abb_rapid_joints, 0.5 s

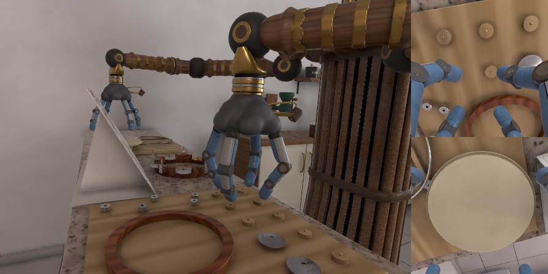R joints 52 91 -90 70 91 -90 -9, 800 -485 992, 0 0 -100, 89 45 0, 195, tips 0 -110 179, 109 0 179, 0 109 179, -109 0 179. L joints 57 85 -92 116 85 -90 5, 609 258 951, 0 -1 -100, -59 81 -1, 73, tips 0 46 179, 46 0 179, 0 -46 179, -45 0 179. Torso joints 295. Base. Camera 864 655 1121, -39 -91 -16, -92 39 3
T_ROB_R: MoveAbsJ [52.1,90.7,-90.2,69.6,90.5,-89.9,-9.1], vmax, fine, tool0;
T_ROB_R: g_MoveTo 195.4;
T_ROB_R: Set_thumb [0.0,-109.6,178.9];
T_ROB_R: Set_index [109.4,0.0,179.0];
T_ROB_R: Set_middle [0.0,109.4,179.0];
T_ROB_R: Set_ring [-109.4,0.0,179.0];
T_ROB_L: MoveAbsJ [57.4,85.4,-91.5,116.4,85.2,-90.0,5.4], vmax, fine, tool0;
T_ROB_L: g_MoveTo 72.6;
T_ROB_L: Set_thumb [0.0,46.3,179.4];
T_ROB_L: Set_index [46.0,-0.3,179.0];
T_ROB_L: Set_middle [-0.1,-45.9,179.3];
T_ROB_L: Set_ring [-45.3,-0.4,178.8];
Set_torso [294.6];
Set_base [0.0,0.0,0.0];

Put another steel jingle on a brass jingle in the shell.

T_ROB_R: MoveAbsJ [52.1,90.8,-90.1,69.5,90.6,-90.0,-9.2], vmax, fine, tool0;
T_ROB_L: MoveAbsJ [66.3,85.1,-93.6,115.4,83.9,-88.5,-1.2], vmax, fine, tool0;
T_ROB_L: Set_thumb [0.0,46.4,179.4];
T_ROB_L: Set_index [46.2,-0.3,178.9];
T_ROB_L: Set_middle [-0.2,-46.2,179.3];
T_ROB_L: Set_ring [-45.4,-0.4,178.7];
Set_torso [292.4];
